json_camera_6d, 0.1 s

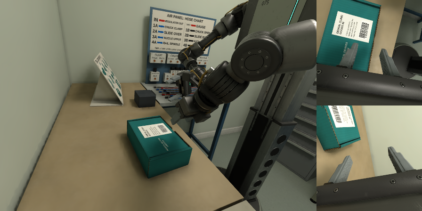R 54 -67 677, -79 42 -45, -15 -84 -52, 80. L 78 48 500, -35 48 80, 89 -10 45, 49. Base. Camera 394, 10 -91 -41
{"right": {"position": [0.054, -0.067, 0.677], "rotation": [0.600, 0.336, -0.726, -0.152, -0.844, -0.515], "gripper": 0.080}, "left": {"position": [0.078, 0.048, 0.500], "rotation": [-0.301, -0.870, 0.391, 0.885, -0.102, 0.453], "gripper": 0.049}, "base": [0.000, 0.000, 0.000]}

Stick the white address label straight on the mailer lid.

{"right": {"position": [0.053, -0.067, 0.678], "rotation": [0.598, 0.335, -0.728, -0.154, -0.843, -0.515], "gripper": 0.080}, "left": {"position": [0.113, 0.052, 0.459], "rotation": [-0.305, -0.871, 0.385, 0.885, -0.110, 0.452], "gripper": 0.080}, "base": [0.000, 0.000, 0.000]}
